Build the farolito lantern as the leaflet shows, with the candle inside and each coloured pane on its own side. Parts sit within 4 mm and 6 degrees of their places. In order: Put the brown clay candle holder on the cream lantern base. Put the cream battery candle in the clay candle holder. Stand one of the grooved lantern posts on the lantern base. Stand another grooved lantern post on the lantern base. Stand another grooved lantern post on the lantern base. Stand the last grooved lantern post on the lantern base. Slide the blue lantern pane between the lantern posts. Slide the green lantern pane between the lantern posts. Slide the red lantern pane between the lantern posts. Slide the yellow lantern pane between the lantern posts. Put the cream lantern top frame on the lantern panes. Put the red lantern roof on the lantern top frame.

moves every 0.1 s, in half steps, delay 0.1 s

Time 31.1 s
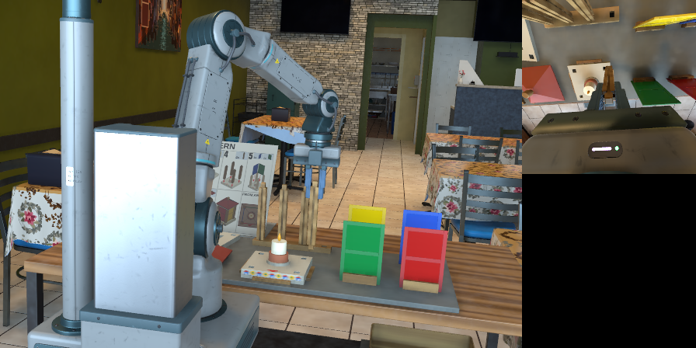C510 R533580611500600501598500479020e474487555

R464494404499502499500
R470496418
R476502434
R486518459
R494528480
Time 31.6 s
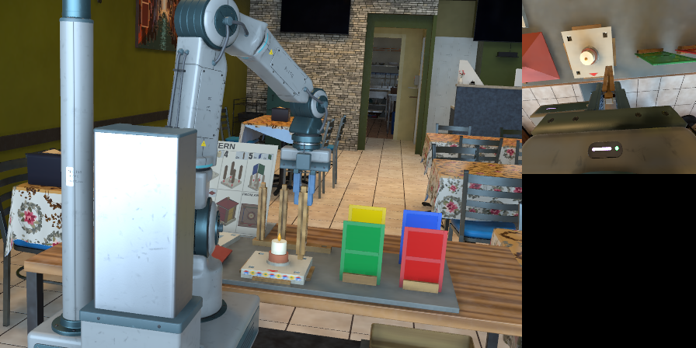C510 R525579588501600501598500478020e472482529

R498524496
R500512500
R501504499
R501502499
hold
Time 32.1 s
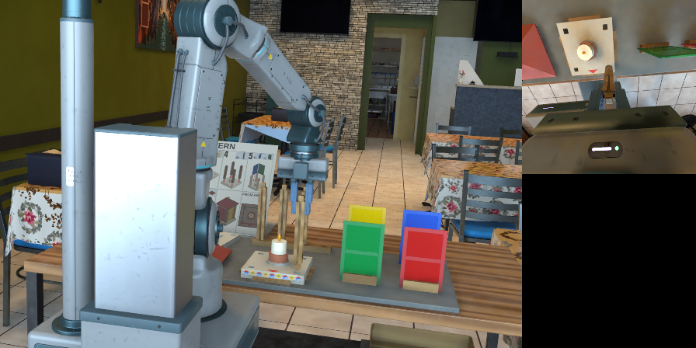C510 R524584585500600500598500478020e472482529

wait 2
R499502501
R499506501
R499510499
R499512499
R500512500
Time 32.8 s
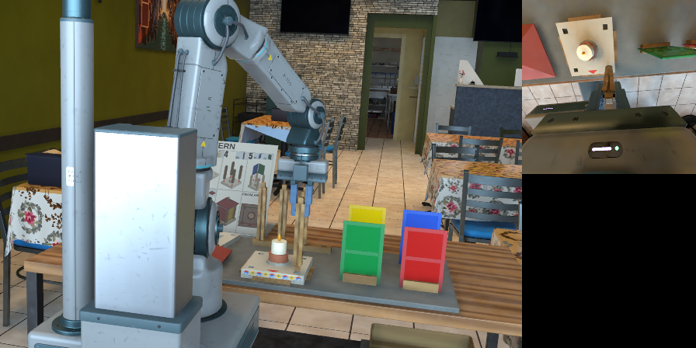C510 R524585585500600500598500478020e472482530

R501512501
R501512499
R500512500
R500512500
R500512500
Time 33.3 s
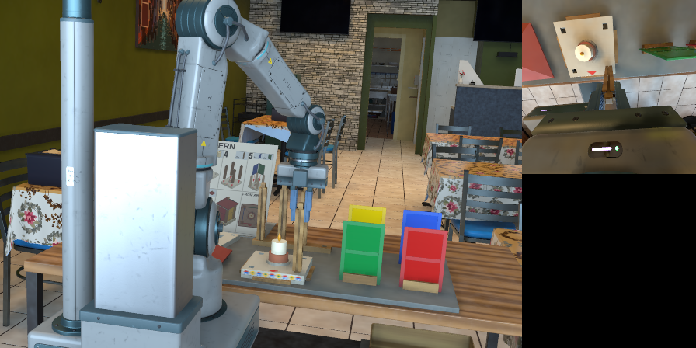C510 R524588585500600500598500478020e472482532

hold
hold
R500502500500500500518
R500496500
R500478500
R499454501
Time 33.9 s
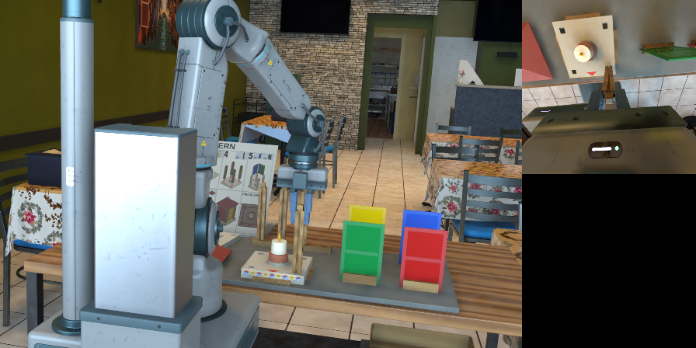C510 R524589585500600500598500478020e472482533

R497426506
R495410514
R489418539
R481442564
R472476592
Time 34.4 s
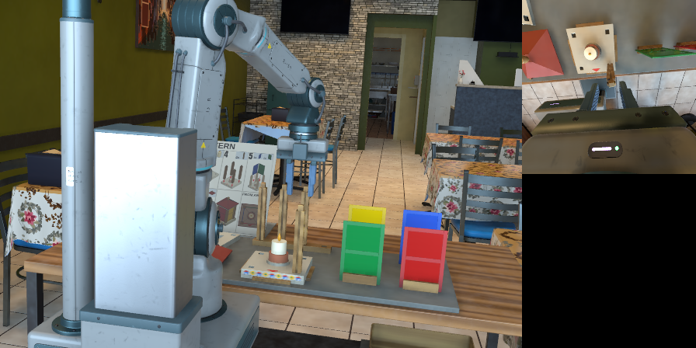C510 R523571589501600501598500478038e471482524

R467500606499500501506
R465514612
R465518612
R466518610
R466516610
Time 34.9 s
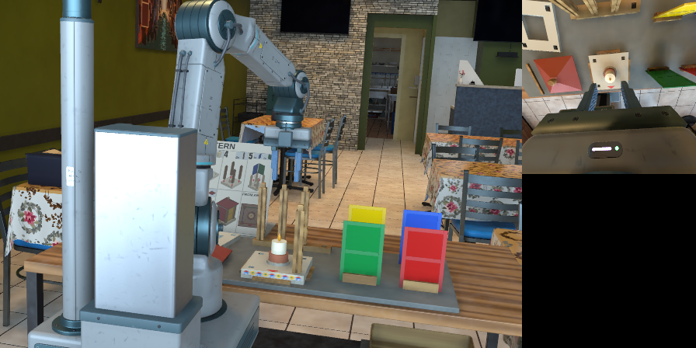C510 R515570615500600499598500478044e470484545

R466518610e484532591
R466518607e482538590
R469516604
R471514596
R477512577
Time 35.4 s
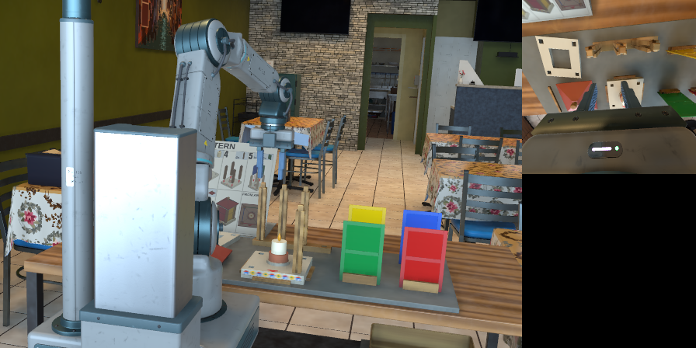C510 R506575643500600499598500478044e466493569

R482510554
R491504530
R496502513
R499500504
hold
